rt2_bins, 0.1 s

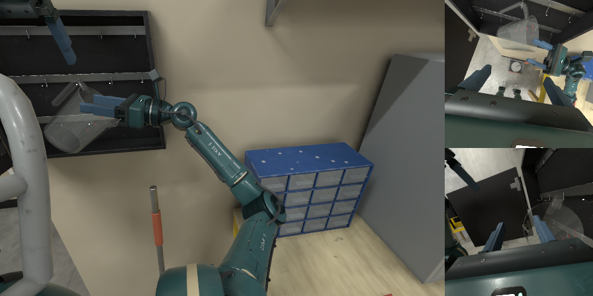R 489 -19 243, 12 98 18, 99 -11 -6, 59. L 399 25 358, 42 0 -91, 0 -100 0, 110. Camera -64 -220 418, 85 -16 -50, -18 -98 1

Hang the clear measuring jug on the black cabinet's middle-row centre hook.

0 114 121 130 128 128 128 25 128 128 128 128 128 128 0
